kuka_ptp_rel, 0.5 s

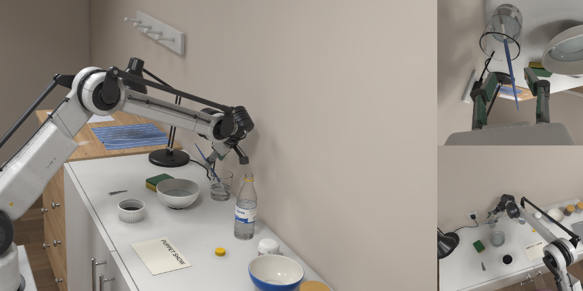R joints -12 46 112 37 84 72, 812 312 144, -2 61 -79, -89 -37 -26, 53. Torso joints 258. Camera -18 -1390 925, 41 84 -36, 91 -42 6

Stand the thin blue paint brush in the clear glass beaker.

PTP_REL {A1 1.89, A2 -5.58, A3 -3.03, A4 0.10, A5 1.30, A6 -13.98}
GRIP(100.0)
